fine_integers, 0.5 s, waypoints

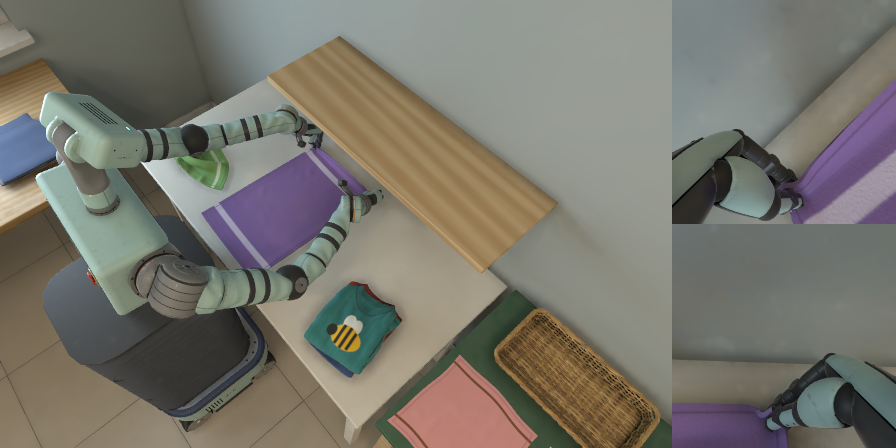R 710 -152 20, 26 56 -79, 91 -42 0, 0, tips 12 36 105, 17 44 106, 3 43 108. L 710 118 19, 0 -9 -100, -100 -1 0, 0, tips 12 -34 105, 19 -43 106, 3 -40 105. Base. Camera 75 -743 1276, 33 39 -86, 77 -64 0
71010,-15218,1982,-22608,-14438,-7734,0,1220,3560,10540,1662,4400,10599,255,4273,10757,71032,11752,1884,21810,-21674,932,0,1166,-3395,10476,1883,-4267,10571,267,-4003,10462,0,0,0

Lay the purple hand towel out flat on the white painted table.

71292,-15192,2382,-22534,-14533,-7699,4334,1308,1051,10368,1798,6716,10482,341,6694,10468,71314,11778,2284,21811,-21671,912,4343,1282,-1155,10489,1779,-6703,10562,357,-6708,10553,91,1,0
